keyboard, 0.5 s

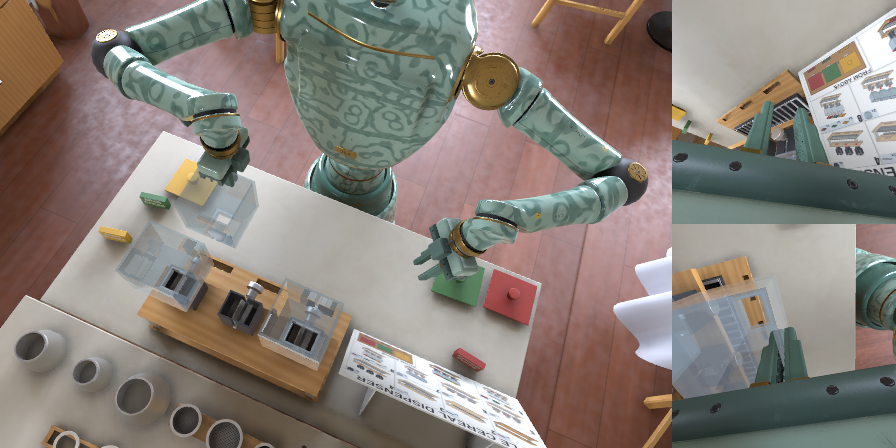R -157 836 490, -1 100 1, 38 -1 92, 4. L 243 895 327, -40 91 -9, 21 0 -98, 24. Base. Camera 1153, 6 90 43, 100 -7 0

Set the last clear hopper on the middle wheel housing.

R> d74 r37 s75 x4
